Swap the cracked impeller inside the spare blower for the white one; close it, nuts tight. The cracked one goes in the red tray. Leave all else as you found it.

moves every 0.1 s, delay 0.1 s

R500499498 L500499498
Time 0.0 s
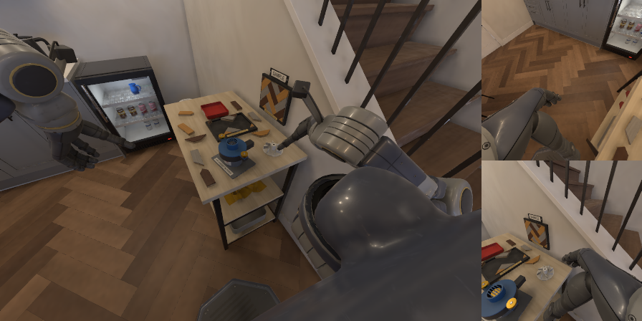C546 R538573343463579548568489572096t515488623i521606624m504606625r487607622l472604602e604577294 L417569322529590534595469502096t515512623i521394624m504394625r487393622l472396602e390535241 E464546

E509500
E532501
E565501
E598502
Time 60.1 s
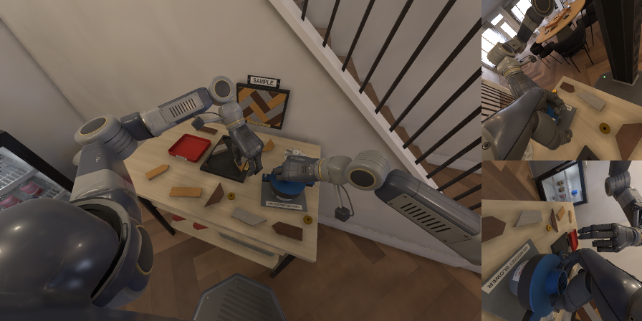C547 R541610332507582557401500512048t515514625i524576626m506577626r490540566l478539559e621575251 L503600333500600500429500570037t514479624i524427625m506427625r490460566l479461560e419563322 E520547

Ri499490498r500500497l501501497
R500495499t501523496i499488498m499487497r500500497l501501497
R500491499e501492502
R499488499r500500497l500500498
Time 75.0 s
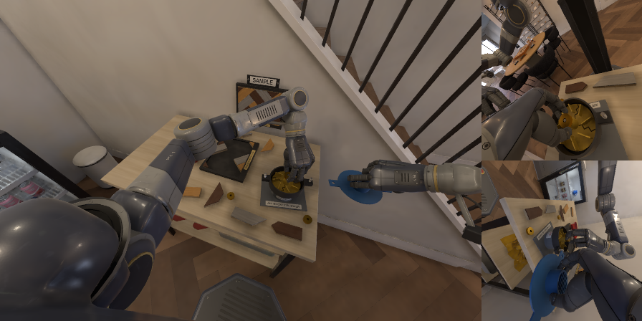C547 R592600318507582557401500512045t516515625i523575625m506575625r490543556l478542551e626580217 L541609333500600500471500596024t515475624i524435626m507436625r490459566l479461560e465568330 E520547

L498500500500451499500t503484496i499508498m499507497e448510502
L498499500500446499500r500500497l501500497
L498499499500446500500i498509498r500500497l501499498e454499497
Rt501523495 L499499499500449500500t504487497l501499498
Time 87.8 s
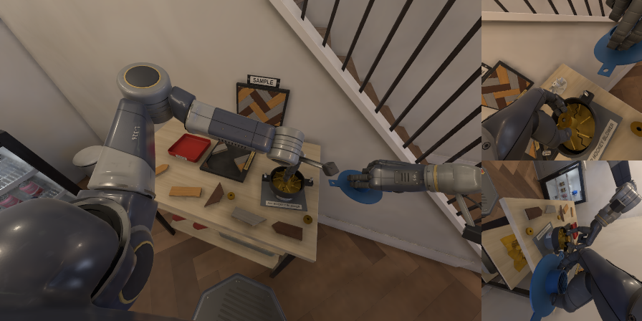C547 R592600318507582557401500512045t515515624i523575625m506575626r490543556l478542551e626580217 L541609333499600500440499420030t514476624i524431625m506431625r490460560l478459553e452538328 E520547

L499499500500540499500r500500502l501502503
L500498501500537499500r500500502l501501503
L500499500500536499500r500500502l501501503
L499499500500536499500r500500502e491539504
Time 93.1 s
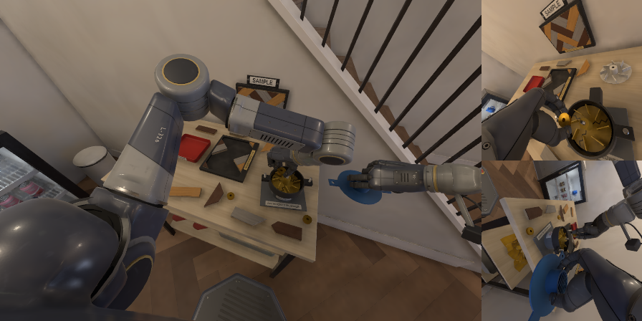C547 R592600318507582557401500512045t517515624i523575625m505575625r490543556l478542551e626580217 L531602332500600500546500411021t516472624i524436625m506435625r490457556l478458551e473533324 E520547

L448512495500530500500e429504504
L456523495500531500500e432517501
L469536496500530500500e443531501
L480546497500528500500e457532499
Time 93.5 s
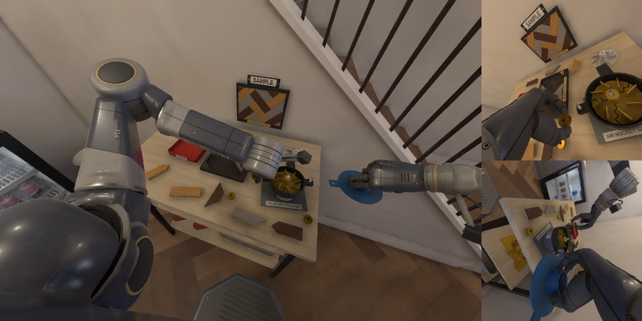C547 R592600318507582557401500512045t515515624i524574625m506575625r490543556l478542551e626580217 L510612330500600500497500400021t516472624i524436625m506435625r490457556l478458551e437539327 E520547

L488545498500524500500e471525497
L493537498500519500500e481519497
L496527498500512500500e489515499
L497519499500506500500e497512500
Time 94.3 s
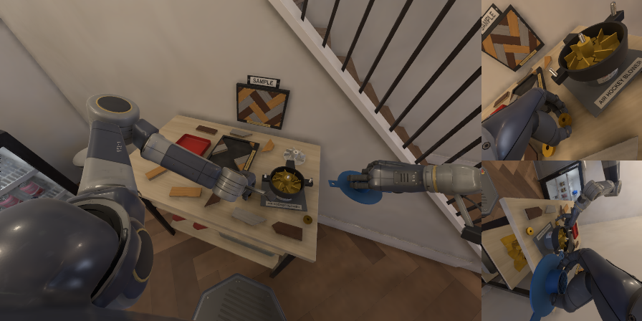C547 R592600318507582557401500512045t515515624i524574625m506575625r490543556l478542551e626580217 L506635329500600499466499406022t516473625i524436625m506435626r490457556l478458551e428552326 E520547

Lt500502500i500498500m500498500
Lt500503500i500497500m500497500
Lt500504500i500496500m500496500
Lt500505500i500494500m500493500r500501502l501502502
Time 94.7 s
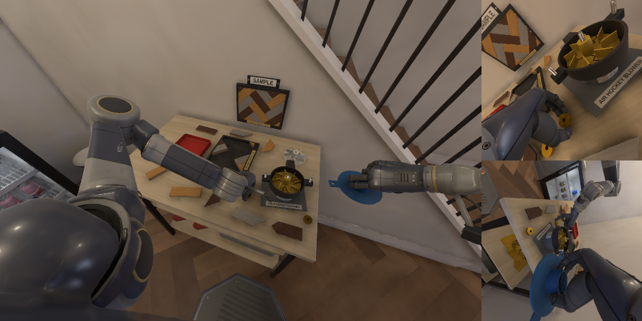C547 R592600318507582557401500512045t515515624i524574625m506575625r490543556l478542551e626580217 L506635330500600500466500406029t515476625i524432625m506432626r490457556l478458551e428552326 E520547

Lr500502506l501503503
Li500497500r500502506l500501504
L499498499r500500502l500501503
L499492499r500500502
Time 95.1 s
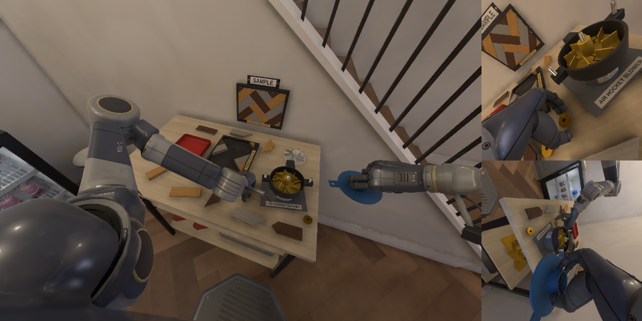C547 R592600318507582557401500512045t515515624i524574625m506575625r490543556l478542551e626580217 L506635330500600500466500406038t515480625i524427625m506426626r490459562l478460555e428552326 E520547

L500484499r500500502l500500502
L501473499501502500500l501500502e497480495
L503463499500504500500r500500502e492474492
L507453500500507500500r500500502l501500502e485488491
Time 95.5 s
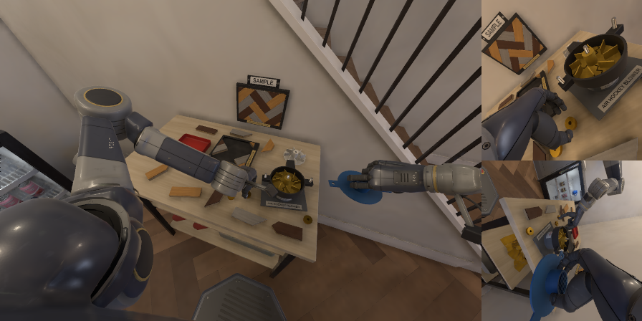C547 R592600318507582557401500512045t515515624i524574625m506575625r490543556l478542551e626580217 L507623329500600500463500407038t515480625i524427625m506426626r490459564l479461557e425544324 E520547

L512448501500510500500e484504494
L523452502500512500500e501510502
L536461503500512500500t500498500m500501500l500500501e520503510
L547477503500512500500t500494499i499502500m500503499
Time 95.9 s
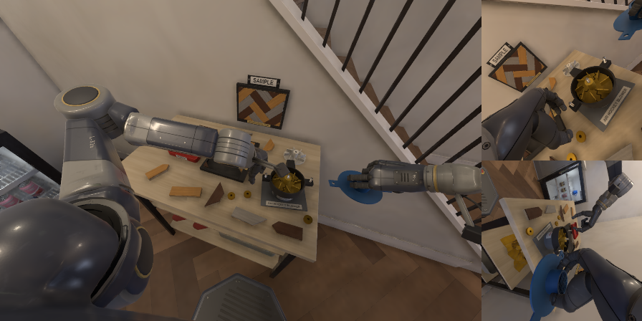C547 R592600318507582557401500512045t515515624i524574625m506575625r490543556l478542551e627579217 L515605331500600500451500413038t515480625i524427625m506426626r490459566l479461559e423545323 E520547

L552490504500511500500t500499500i499500500m500501500
L547497503500509499500t500494499i499503500m500503499
L537500503500506499500t500501500i500501500m500501500e533502507
L523504502500504499500
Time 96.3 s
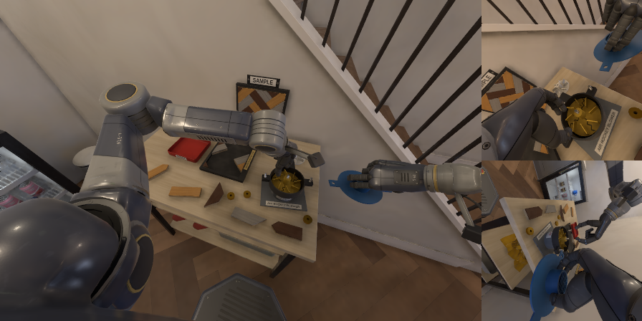C547 R592600318507582557401500512045t515515624i524574625m506575625r490543556l478542551e626580217 L537601333500600500437500422030t516475624i523430625m506429625r490459566l479461559e443546329 E520547

L513507501
L505505500
hold
hold
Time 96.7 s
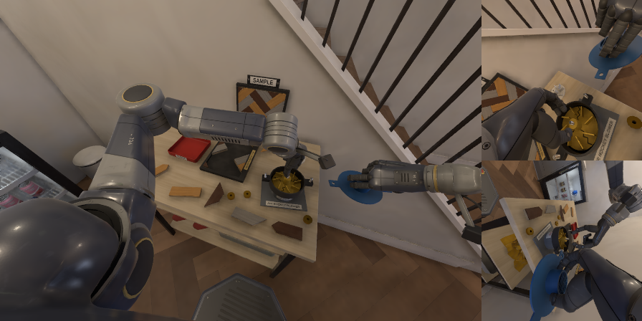C547 R592600318507582557401500512045t515515624i524574625m506575625r490543556l478542551e626580217 L541603333500600500436500423033t515477624i523429625m506429625r490459566l479461559e446547330 E520547

hold
L499505499
L499512499
L499517500
L499519500t500497500i500504500m500504500
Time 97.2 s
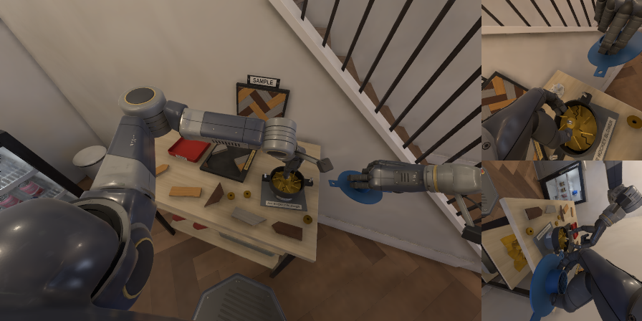C547 R592600318507582557401500512045t515515624i524574625m506575625r490543556l478542551e626580217 L541607333500600500436500423033t515477624i523429625m506429625r490459566l479461559e446550331 E520547

L498518499t500496500m500505500
L498514499t500496500i500505500m500505500e503505500
L499507499t500496500i500505500m500505500
L499501499t500497500i500505500m500505500
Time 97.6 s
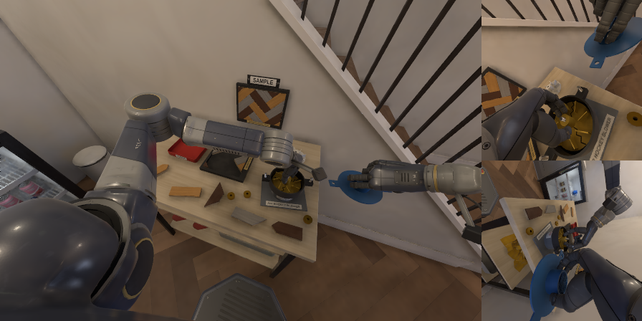C547 R592600318507582557401500512045t515515624i524574625m506575625r490543556l478542551e626579217 L541613333500600500436500423022t516473624i523435625m506435625r490459566l479461559e447553331 E520547

Lt499497500i500505500m500505500
Lt499496500i500505500m500505500
L499500500t500499500i500501500m500501500
Lt501491498i499503499m500503498r500500499l500500499
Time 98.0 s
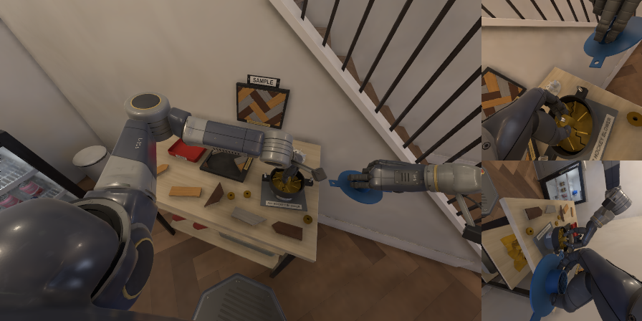C547 R592600318507582557401500512045t515515624i524574625m506575625r490543556l478542551e626579217 L541613333501600500436500423018t515472625i524439626m506439626r490459566l479461559e447553331 E520547

Rt501523496i498488498m501489497 Lt502483494i499507497m500507496r500500497l501500497
L499498499t502478492i499509496m499509495
L499491499t502480493i499510496r500500497l501499497
L499483499i498511497m499511496r500500497
L499476500l500500498
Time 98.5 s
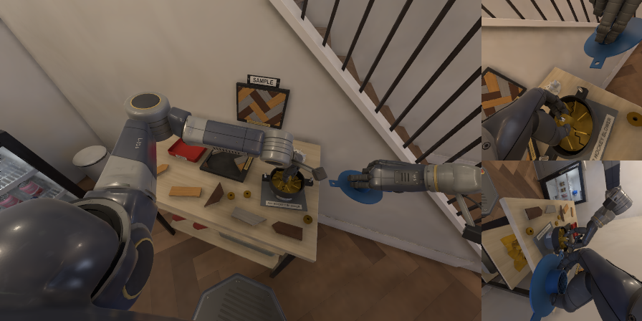C547 R592600318507582557401500512045t515515624i524574625m507575625r490543556l478542551e626579217 L541612333500600500436500423014t515469624i524439625m506439624r490459563l479461556e447552331 E520547

L499473499m500509497r500500497l500500498
L498475499e500484497
L499480500t502481494i498512496r500499497l500499498e500488498
L499488500
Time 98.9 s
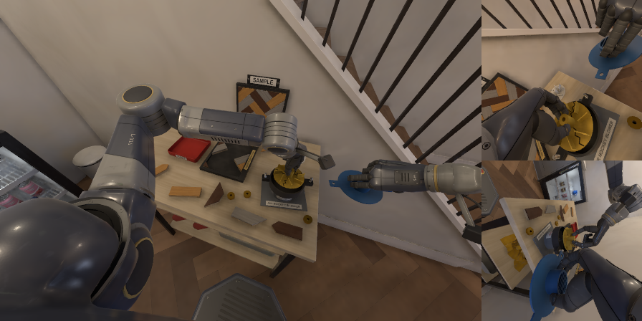C547 R592600318507582557401500512045t515515624i524574625m507575625r490543556l478542551e626579217 L541601333500600500436500423014t515469624i524439626m505440625r490459559l479460553e446546330 E520547

hold
Li497511496r500499498l500499499
hold
L498499500
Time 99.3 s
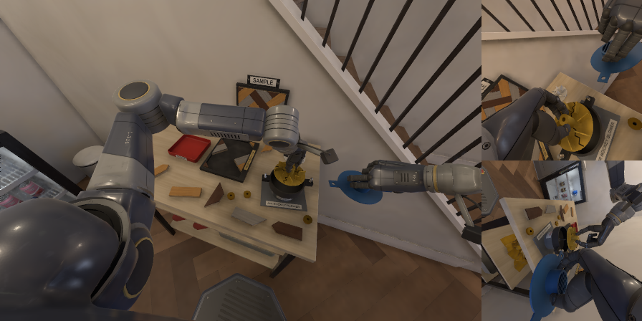C547 R592600318507582557401500512045t515515624i524574625m507575625r490543556l478542551e626580217 L541599333500600500436500423014t515469624i524439626m505440625r490458557l478459552e446546330 E520547

Rt502524496 L492496503
L484493508501499500500
L470492516504498498500e469497493
L458494523508496497500e454499489
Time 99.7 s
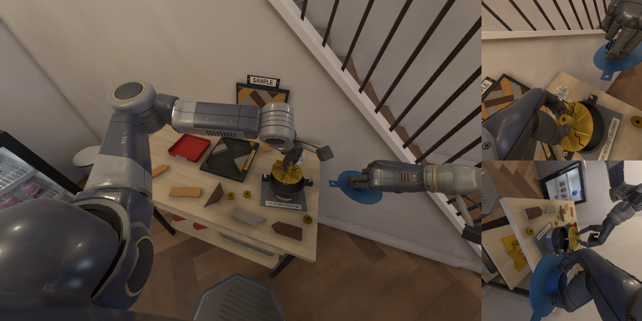C547 R592600318507582557401500512045t515515625i524574625m507575625r490543556l478542551e626580217 L538598335500600500437501423014t515469624i524439626m505440625r490458556l478459551e442545329 E520547

L448497528511493495500e446504483
L444499530513492494500e440507476
L442501531513492494500e440512470
L442502531513492494500e445520466
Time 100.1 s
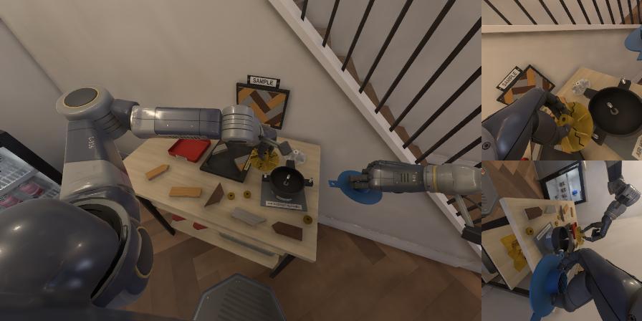C547 R592600318507582557401500512045t515515625i524574625m507575625r490543556l478542551e626580217 L517596348507598516444517419014t515469624i524439626m505440625r490458556l478459551e420546321 E520547

L443503531514492494500e449524462
L443505532513492494500e457524459
L443507533504492497500e468510463
L444509534494492501500e481489473
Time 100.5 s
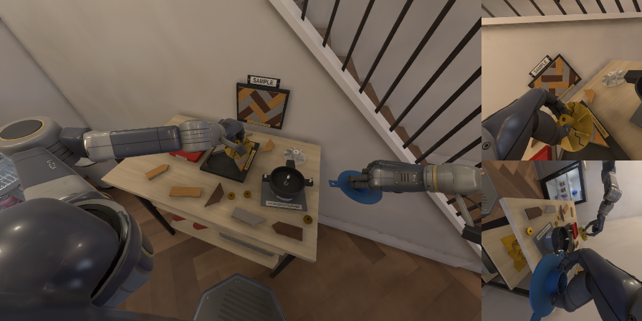C547 R592600318507582557401500512045t515515625i524574625m507575625r490543556l478542551e626580217 L493597362512592536457538418014t515469624i524439626m505440625r490458556l478459551e397555304 E520547

L445510535488492503500e491476483
L446511536486491503500e497476491
L446511536486491503500e501484498
Rt503524495 L446513535486492503500i497512495r499499500l500499499e504495505
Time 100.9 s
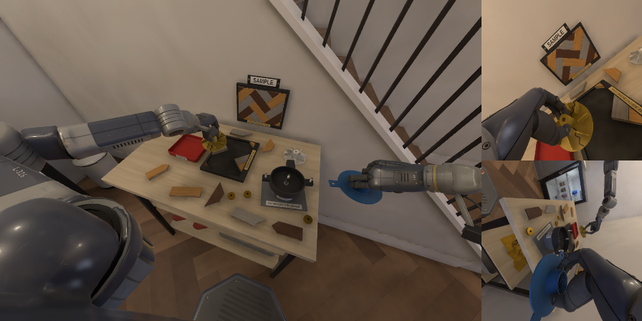C547 R592600318507582557401500512045t515515625i524574625m507575625r490543556l478542551e626580217 L468602377506597524467524409014t515469624i524439626m505440625r490458556l478459551e392549296 E520547

L449515532486493502500e506503510
L454517529488493502500e508509514
L465520522492496502500e506515512
L475523515496498501500e504517509
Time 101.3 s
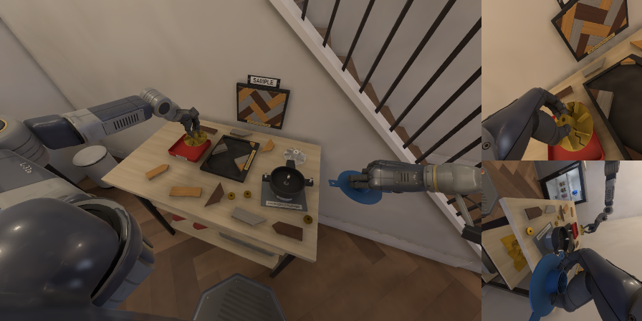C547 R592600318507582557401500512045t516515625i524575625m507575625r490543556l478542551e627580217 L444611392501600502478502402014t515469624i523439625m505440625r490457556l478458551e395551300 E520547

L483522509
L490517505
L496509501
L499502500501500501500
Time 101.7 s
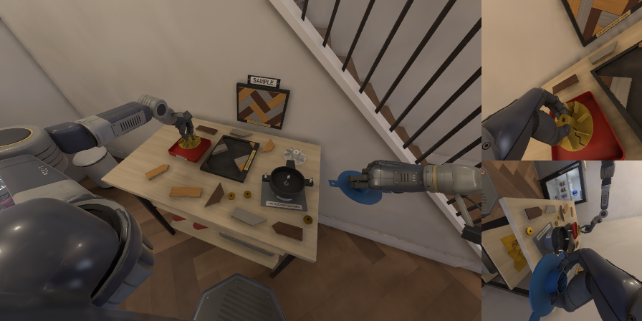C547 R592600318507582557401500512045t516515625i524575625m507575625r490543556l478542551e627580217 L437620396501600500479500402014t515469624i523439625m505440625r490457556l478458551e395557301 E520547

hold
L500499499
hold
hold
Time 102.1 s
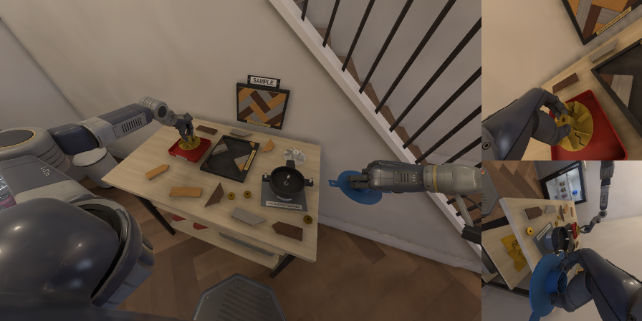C547 R592600318507582557401500512045t516515625i524575625m507575625r490543556l478542551e627580217 L437620396500600500479500402014t515469624i523439625m505440625r490457556l478458551e395556301 E520547

hold
L501499498
hold
Rt501523496
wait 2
L500504499
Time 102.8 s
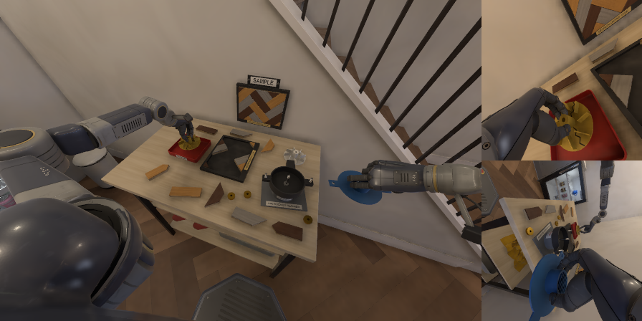C547 R592600318507582557401500512045t516515625i524574625m507575625r490543556l478542551e627580217 L437620396500600500479500402014t515469624i523439625m505440625r490457556l478458551e395556301 E520547

L500510499
L500514498
L500515498
L500514498e502505502
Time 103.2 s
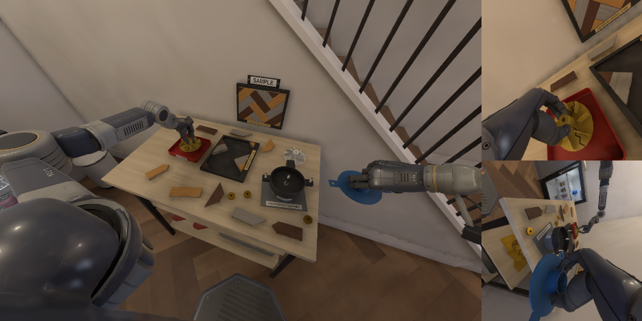C547 R592600318507582557401500512045t516515625i524574625m507575625r490543556l478542551e627580217 L437625396500600500479500402014t515469624i523439625m505440625r490457556l478458551e395560301 E520547

L500512499t501485495i499509497m500506497
Rt500524495 L500506499t500495499i500503499m500502499
Lt500501500i500499500m500499500
Lt500502500i499498500m500498500
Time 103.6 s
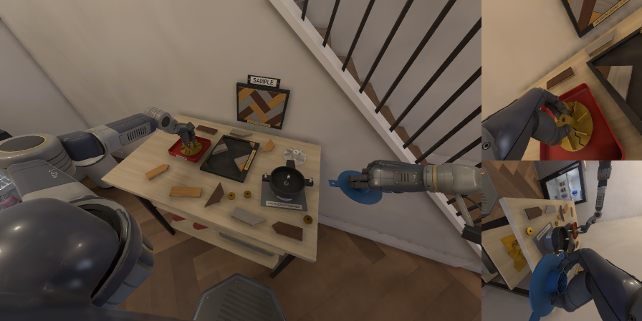C547 R592600318507582557401500512045t516515625i524574625m507575625r490543556l478542551e627580217 L437629396500600500479500402015t515470624i524439625m505440625r490457556l478458551e395561302 E520547

Lt500503500i499497500m500497500
Lt500504500i500496500m500496500
Lt500507500i500492500m500490500r500502503l501502503
Lt500505500m501492500r501503504l501503505
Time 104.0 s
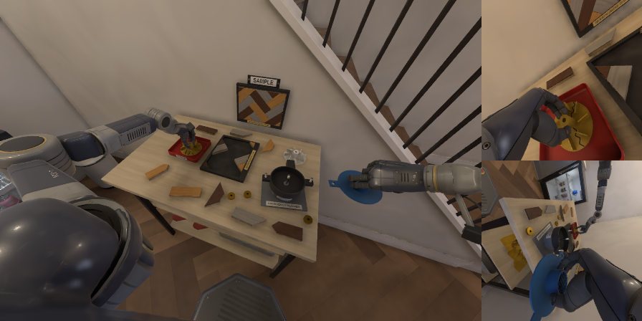C547 R592600318507582557401500512045t515515625i524574625m507575625r490543556l478542551e627580217 L437629396500600500479500402024t515474624i523434625m505436625r490457556l478458551e395561302 E520547

Lt500502500i500496500r500502506l501503505
L500498499l500501505
L500492499r500500502
L501483499r500500502l500500503
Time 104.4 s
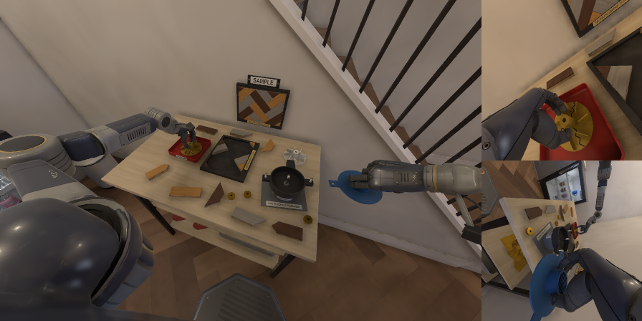C547 R592600318507582557401500512045t515515625i524574625m507575625r490543556l478542551e627580217 L437629396500600500479500402034t515478624i523429625m506429625r490460562l478461557e395561302 E520547

L507472498501501500500r500500502
L517466496503502499500r500500502l501500501e501482500
L534469494507504498500r500500502e502483501
Rt502523496i498489498 L549476492512506498500e503487502
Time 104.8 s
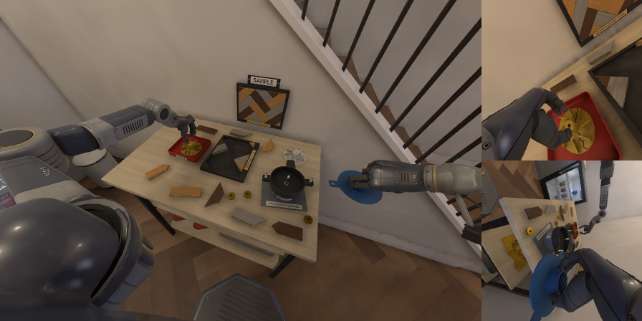C547 R592600318507582557401500512045t515515625i524574625m507575625r490543556l478542551e627580217 L441618395501600502477503403034t515477624i523429625m506429625r490460564l478461559e395555301 E520547

L557481491514508497500e506492506
L559484490513508497500e508500510
L559485491513508497500e509509513
L559487491514508497500e513518517
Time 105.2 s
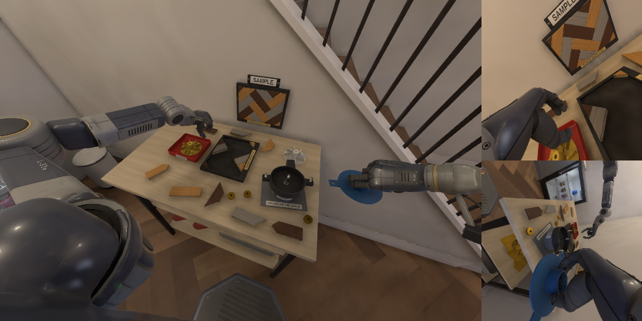C547 R592600318507582557401500512045t516515625i523575625m507575625r490543556l478542551e626580217 L464609393505598521468521408034t515477624i523429625m506429625r490460566l479461559e397551303 E520547

L559490491514508497500e516525519
Re500502501 L560491491513508497500e521528521
L560494492509508499500e528518525
L560496492503508501500
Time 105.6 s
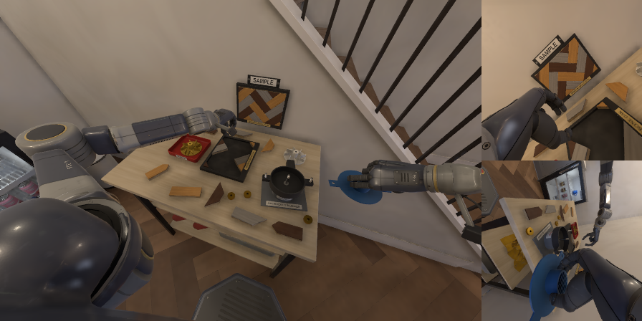C547 R592600318507582557401500512045t516515625i523575625m507575625r490543556l478542551e626580217 L494604390513591540457542420034t515477624i523429625m506429625r490460566l479461559e407562314 E520547

L561499493495508504500
Re500499501 L561501495490509506500e553479530
L561504495488509507500e559480526
L561506495487508507500e563489521
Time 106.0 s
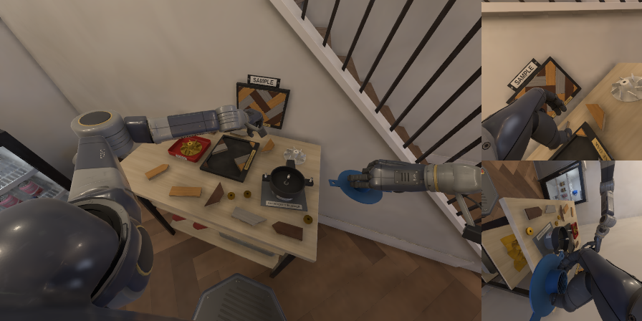C547 R592600318507582557401500512045t516515625i523575625m507575625r490543556l478542551e626580217 L518604387512594532446534423034t515477624i523429625m506429625r490460566l479461559e422558324 E520547

L561508495487508506500e564497515
L559509495487509506500
L554512495488508506500
L548515495489507505500
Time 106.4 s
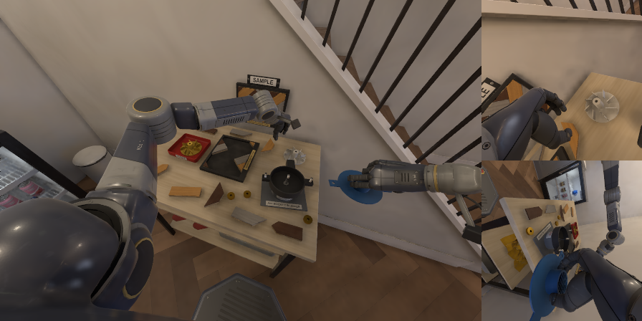C547 R592600318507582557401500512045t516515625i523575625m507575625r490543556l478542551e626580217 L544608385505599511434512426034t515477624i523429625m506429625r490460566l479461559e450555331 E520547

L536519496493505503500
L525522497
L515520498e520509495
Re501496500 L508515499
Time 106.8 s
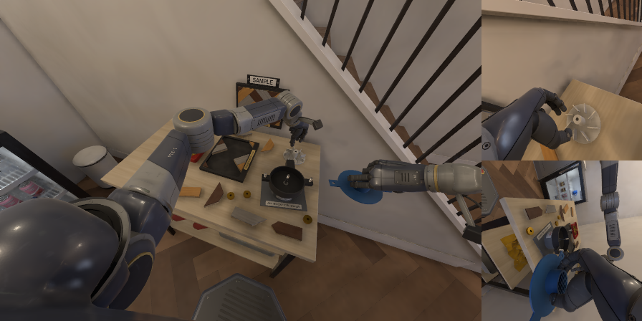C547 R592600318507582557401500512045t516515625i523575625m507575625r490543556l478542551e626580217 L562618383500600500428500430034t515477624i523429625m506429625r490460566l479461559e473563329 E520547

L503508499
hold
hold
L498499500500500500500
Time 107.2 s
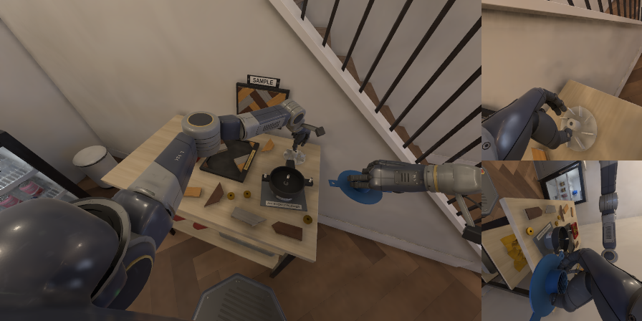C547 R592600318507582557401500512045t516515625i523575625m507575625r490543556l478542551e626579217 L564621383500600500428500430034t515477624i523429625m506429625r490460566l479461559e474564329 E520547

hold
L499499499
hold
L499503499
L498508499
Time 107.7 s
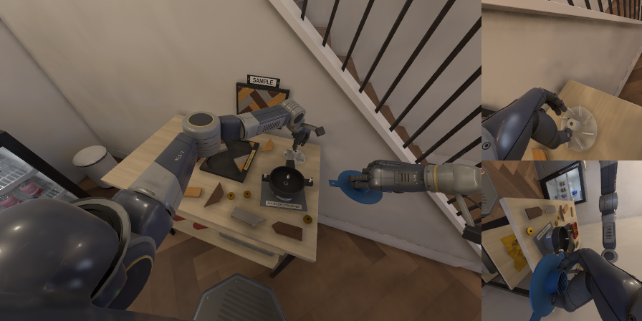C547 R592600318507582557401500512045t516515625i523575625m507575625r490543556l478542551e626579217 L564622383500600500428500430034t515477624i523429625m506429625r490460566l479461559e475564329 E520547

L498514499
L498517499t500496500i501504500m500504500
L498515499i501505500
L498510499t500496500i500505500m500505500
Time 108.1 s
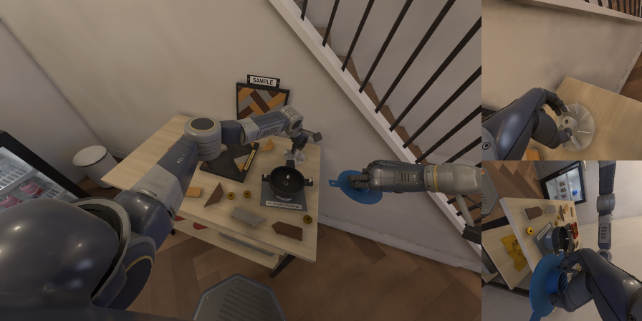C547 R592600318507582557401500512045t516515625i523575625m507575625r490543556l478542551e626579217 L564628383500600500428500430030t515475624i524431625m506431625r490460566l479461559e475567328 E520547

L498505499t500496500i500505500m500505500
Li500505500m500505500
Lt500496500i500505500m500505500
Lt500496500i500505500m500505500
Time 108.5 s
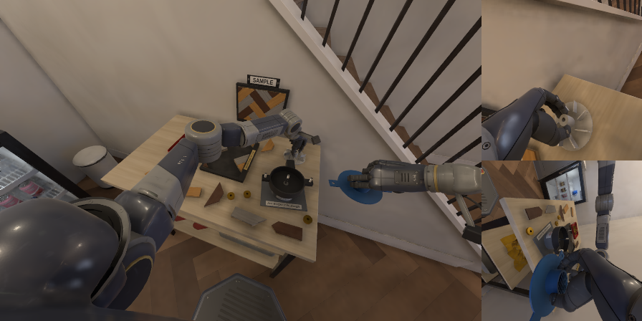C547 R592600318507582557401500512045t516515625i523575625m507575625r490543556l478542551e626579217 L563630383500600500428500430019t515471624i524438626m506437625r490460566l479461559e475569328 E520547

L499499499t500501500m500499500
Lt501492498i499503499m500503499r500500499
Lt502484495i498506497m500507497r500500497l500500498
Lt502481494i498507497m500508496l501500497
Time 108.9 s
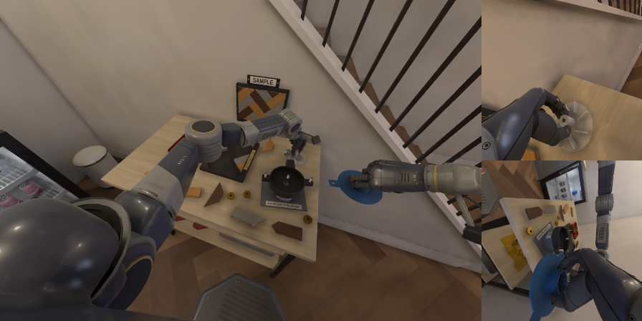C547 R592600318507582557401500512045t516515625i523575625m507575625r490543556l478542551e626579217 L563630383500600500428500430016t515470624i524439625m506438625r490460565l479461559e475568328 E520547

Lt501486496i499507498m500506497r500500497
Lr500500497l501499497
L498499499t501486496m499507497r500500497
L497499499r500500497l500500498
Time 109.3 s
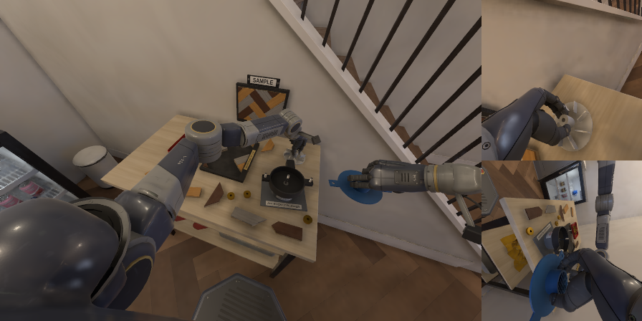C547 R592600318507582557401500512045t516515625i523575625m507575625r490543556l478542551e626579217 L563630383500600500428500430016t515470624i524440625m506438625r490460561l479460555e475569328 E520547

Lt501485495i499507497r500499497l500500498
Ll500500498
Lt501484495r500499498l500499498
Li498508498m500508497
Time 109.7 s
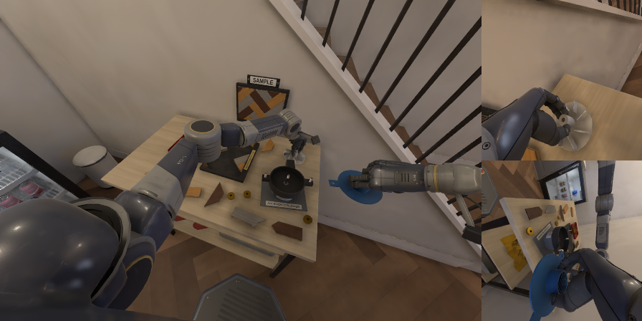C547 R592600318507582557401500512045t516515625i523575625m507575625r490543556l478542551e626579217 L563630383500600500428500430015t515469624i524440625m506438625r490459558l479460553e475569328 E520547

L499494499r500499499l500499499
L499486499t502483495l500499499
L498473497i499509497r499499499
Rt501524495i500489498m499489497 L496460494500499500500m500509496r499499499e494479503
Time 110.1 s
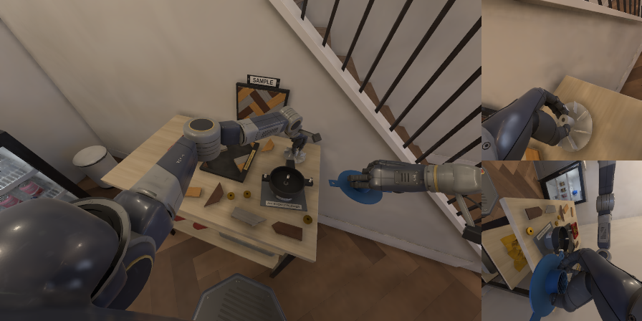C547 R592600318507582557401500512045t516515625i523575625m507575625r490543556l478542551e626579217 L563626383500600500428500430015t515469624i524439626m506438625r490458557l478459551e474567328 E520547

Re500500501 L493450488500498500500t502482494e489470504
L490444482500497500500r500499499e485467503
L486448472500497500500t502481494m499510496e479468502
L480460458500497500500e470471501
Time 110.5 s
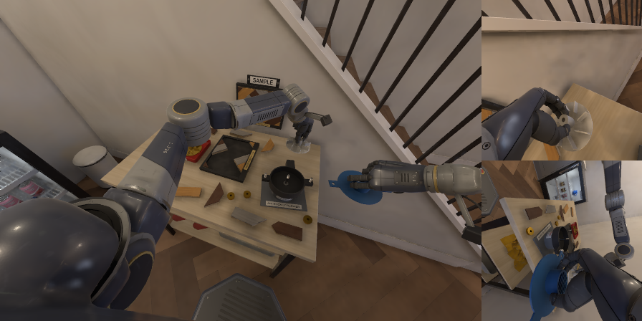C547 R592600318507582557401500512045t515515625i524574625m506575625r490543556l478542551e626579217 L560602375500600501431501427015t515469624i524440625m506438625r490457556l478458551e466552330 E520547

L475477448499497500500e467476500
L472491442499497500500e468481498
L472498442499497500500e472485497
L474500444i498510496e478487496
